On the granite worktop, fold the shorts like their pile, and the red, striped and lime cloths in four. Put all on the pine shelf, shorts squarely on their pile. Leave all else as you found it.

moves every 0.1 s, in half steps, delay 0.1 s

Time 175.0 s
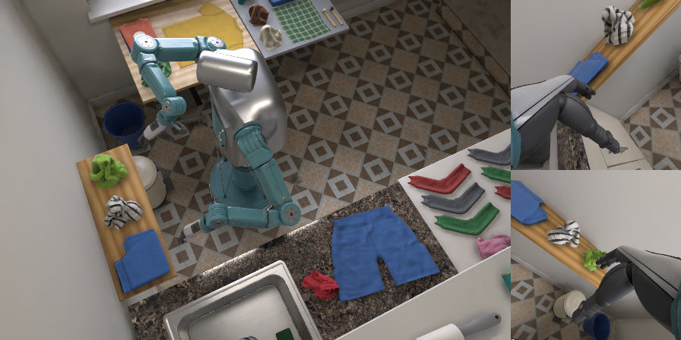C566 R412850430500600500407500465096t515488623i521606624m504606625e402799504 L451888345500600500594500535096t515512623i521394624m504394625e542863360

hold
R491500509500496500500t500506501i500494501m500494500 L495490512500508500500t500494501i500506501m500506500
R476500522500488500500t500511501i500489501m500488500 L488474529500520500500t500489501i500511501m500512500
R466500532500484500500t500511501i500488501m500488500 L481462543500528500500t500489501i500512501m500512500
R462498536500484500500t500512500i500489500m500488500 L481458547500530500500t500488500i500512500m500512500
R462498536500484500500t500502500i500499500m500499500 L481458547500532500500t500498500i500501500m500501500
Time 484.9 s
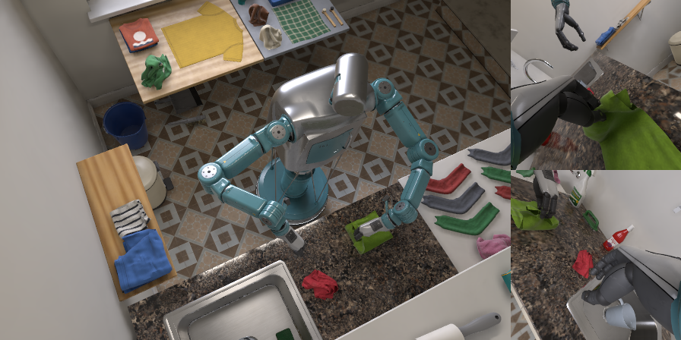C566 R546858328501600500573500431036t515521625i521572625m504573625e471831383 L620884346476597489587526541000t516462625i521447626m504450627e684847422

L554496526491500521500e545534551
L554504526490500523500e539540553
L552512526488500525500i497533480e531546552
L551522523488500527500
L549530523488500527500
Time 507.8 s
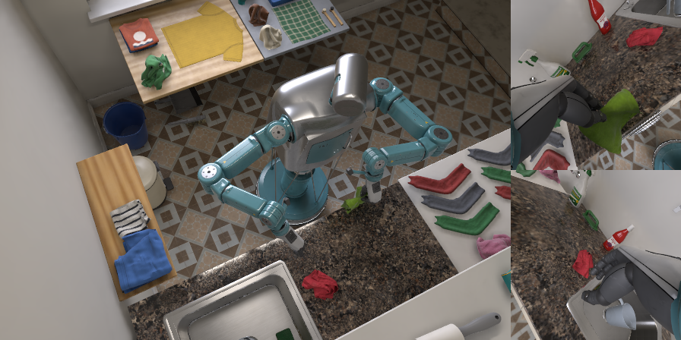C566 R546858328500600500573500431036t515521625i521572625m504573625e471831383 L621861377493598516459483589000t516463625i522449626m504450626e681818419

hold
hold
B501499498
B502497493
B503494486
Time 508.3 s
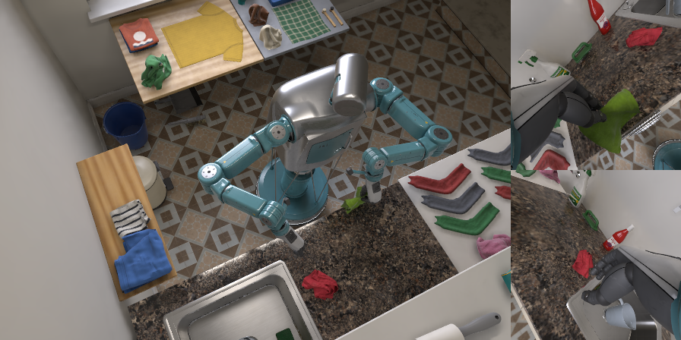C566 R545858328500600500573500431036t515521625i521572625m504573625e470831383 L620861377493598516459483590000t516463625i522449626m504450626e681818417

B505491478
B506489472
B508486466
B509484460
B510481453
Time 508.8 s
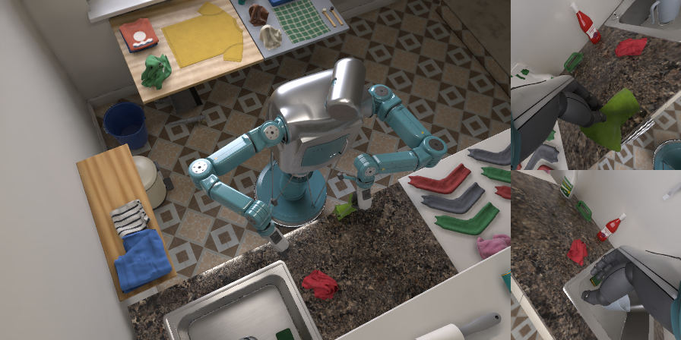C566 R530858327500600500566500425036t515521625i521572625m504573625e460831388 L609861369494598516467483593000t516463625i522449626m504450626e673818405

B511479448
B512477443
B513475438
B514473433
B515471429
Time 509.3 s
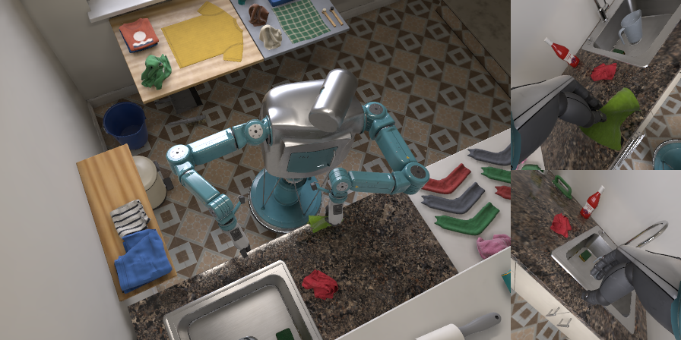C566 R489858330500600500548500412036t515521625i521572625m504573625e432831408 L575861353498598517489483598000t516463625i522449626m504450626e642818371

B516469426
B516468423
B516467421
B517466419
B517466417
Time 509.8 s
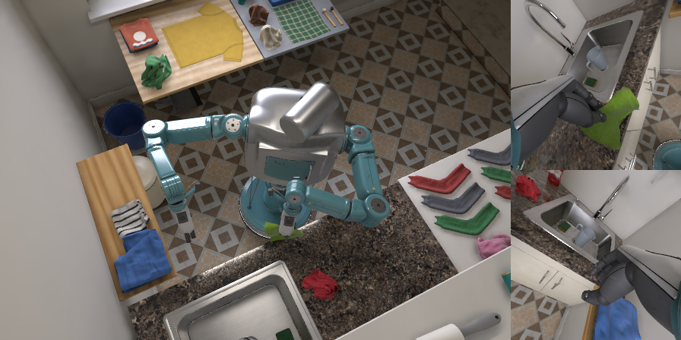C566 R439858347500600500520500402036t515521625i521572625m504573625e407831439 L529861345503598517517483597000t516463625i522449626m504450626e597818342

B517466416
B517465416
B517465416
B517466416
B517467418
